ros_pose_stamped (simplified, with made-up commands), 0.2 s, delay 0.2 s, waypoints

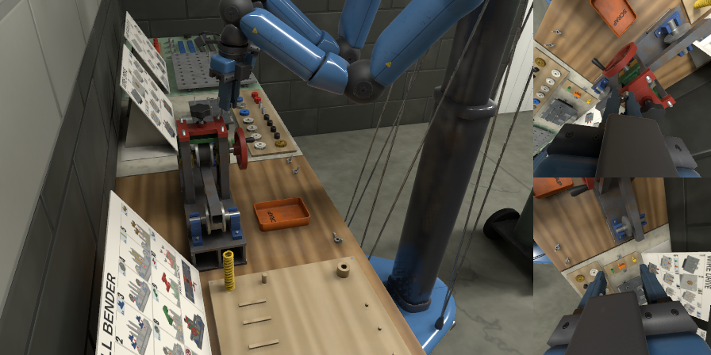R 490 -215 326, 30 0 -95, 94 -17 30, 62. L 545 -15 319, 11 -6 -99, 80 60 5, 15. Base. Camera 692 954 758, -21 -80 -56, -97 24 1
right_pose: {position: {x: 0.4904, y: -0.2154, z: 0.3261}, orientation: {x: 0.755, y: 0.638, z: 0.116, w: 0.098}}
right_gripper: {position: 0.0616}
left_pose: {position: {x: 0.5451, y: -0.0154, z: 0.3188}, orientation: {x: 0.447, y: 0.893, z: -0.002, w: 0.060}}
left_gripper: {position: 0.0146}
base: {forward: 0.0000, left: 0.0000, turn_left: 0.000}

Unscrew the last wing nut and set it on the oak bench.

right_pose: {position: {x: 0.4974, y: -0.2068, z: 0.3262}, orientation: {x: 0.755, y: 0.638, z: 0.117, w: 0.095}}
left_pose: {position: {x: 0.5043, y: 0.0162, z: 0.3181}, orientation: {x: 0.585, y: 0.804, z: 0.017, w: 0.101}}
left_gripper: {position: 0.0000}
base: {forward: 0.0001, left: -0.0001, turn_left: 0.000}
